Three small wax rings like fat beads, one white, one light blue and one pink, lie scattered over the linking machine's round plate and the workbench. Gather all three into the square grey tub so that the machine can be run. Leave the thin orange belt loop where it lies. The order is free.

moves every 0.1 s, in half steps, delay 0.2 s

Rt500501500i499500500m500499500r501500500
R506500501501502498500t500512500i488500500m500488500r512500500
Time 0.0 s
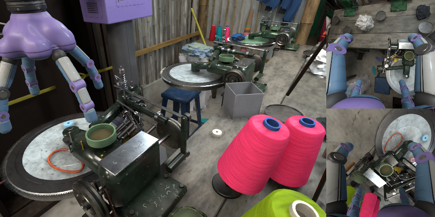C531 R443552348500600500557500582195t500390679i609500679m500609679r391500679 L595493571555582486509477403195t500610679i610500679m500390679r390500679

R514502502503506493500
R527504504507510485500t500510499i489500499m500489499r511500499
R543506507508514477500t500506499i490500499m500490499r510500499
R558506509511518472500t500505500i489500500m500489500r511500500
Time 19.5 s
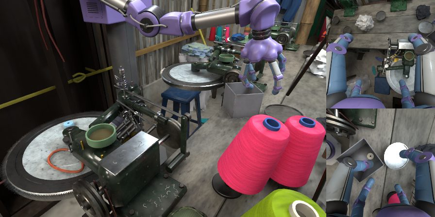C531 R595580433523597507532499405105t500458679i583500679m500582679r458500679 L595493571555582486509477403195t500610679i610500679m500390679r390500679

R450454408483464499500
R446456411483464499500
R442458411484466501500
R439462412484466501500
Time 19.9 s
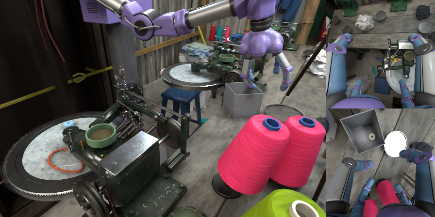C531 R584571414524597502556488418105t500458679i583500679m500582679r458500679 L595493571555582485509477403195t500610679i610500679m500390679r390500679

R436464415481466502500
R431466415480466504500
R428468418480466504500
R424470421480468506500
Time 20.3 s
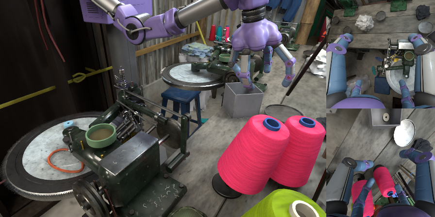C531 R571563396523597495575479437105t500458679i583500679m500582679r458500679 L595493571555582485509477403195t500610679i610500679m500390679r390500679

R421472424479468508500
R420474425481468509500
R416476428480468510500
R414478434479468512500
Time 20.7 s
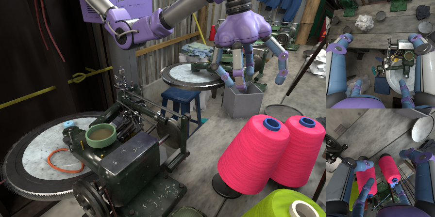C531 R554556379521597486589475461105t500458679i583500679m500582679r458500679 L595493571555582485509477403195t500610679i610500679m500390679r390500679

R414480438481470513500
R412480442481470513500
R413484446482470516500
R413484451481470518500
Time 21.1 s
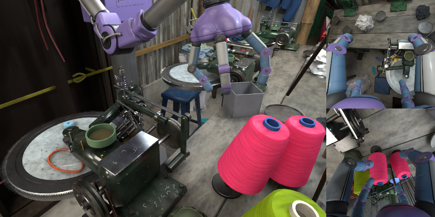C531 R535552365517596477597479486105t500458679i583500679m500582679r458500679 L595493571555582485509477403195t500610679i610500679m500390679r390500679

R415486456482472520500
R415486460482472520500
R417488466484472521500
R418490468485472524500
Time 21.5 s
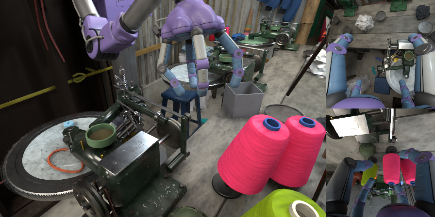C531 R517548355511594467599492510105t500458679i583500679m500582679r458500679 L595493571555582485509477403195t500610679i610500679m500390679r390500679

R422492473485472524500
R424492478486472525500
R428494484488472525500
R432494486488472525500
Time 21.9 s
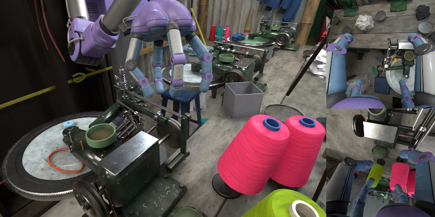C531 R501547350505591459595508529105t500458679i583500679m500582679r458500679 L595493571555582485509477403195t500610679i610500679m500390679r390500679

R434496489490474526500
R435498492492474527500
R440500496492474527500
R443500500494474528500
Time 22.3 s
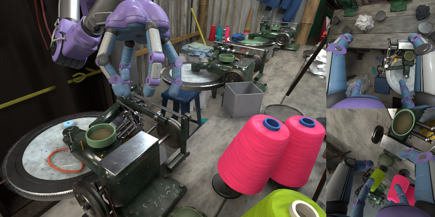C531 R485545347496587451582531548105t500458679i583500679m500582679r458500679 L595493571555582485509477403195t500610679i610500679m500390679r390500679

R446502503495474529500
R449504505495474529500
R453506507495474529500
R456508510497474530500
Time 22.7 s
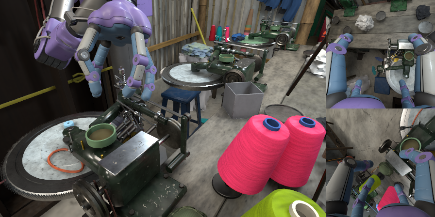C531 R473545347489583445563549561105t500458679i583500679m500582679r458500679 L595493571555582485509477403195t500610679i610500679m500390679r390500679

R459510512500474529500
R460512515502474529500
R462514515502474529500
R466516517502474529500
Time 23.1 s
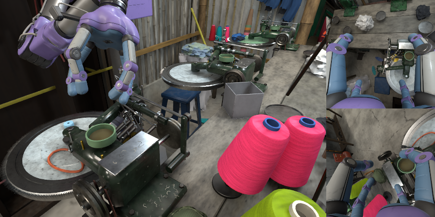C531 R464547349482579441538560570105t500458679i583500679m500582679r458500679 L595493571555582485509477403195t500610679i610500679m500390679r390500679

R467518520504474529500
R468520521504474529500
R469520523506474529500
R471522524506474529500
